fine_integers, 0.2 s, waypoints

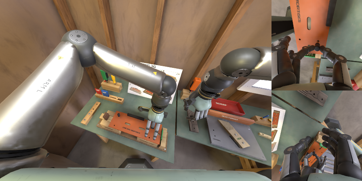R 380 -287 1086, 0 -1 -100, -96 -29 0, 30, tips 0 -25 145, 23 23 146, 0 23 146, -23 23 146. L 357 -101 993, -7 2 -100, 95 -31 -7, 11, tips 0 16 144, 23 -78 145, 0 -12 145, -23 -77 145. Base. Camera 134 -2 1523, 68 1 -74, 1 -100 0
38024,-28690,108573,25216,-18626,75,2972,0,-2478,14460,2303,2312,14629,0,2264,14636,-2303,2293,14646,35688,-10079,99340,-24932,-18123,697,1088,0,1629,14380,2303,-7791,14481,0,-1229,14491,-2303,-7723,14541,0,0,0

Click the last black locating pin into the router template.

38025,-28649,108572,25191,-18685,24,2980,0,-2507,14475,2303,2323,14623,0,2281,14620,-2303,2334,14628,35688,-10079,98940,-24888,-18218,813,0,0,-203,13578,2303,-7793,14477,0,1483,13078,-2303,-7713,14548,68,11,0
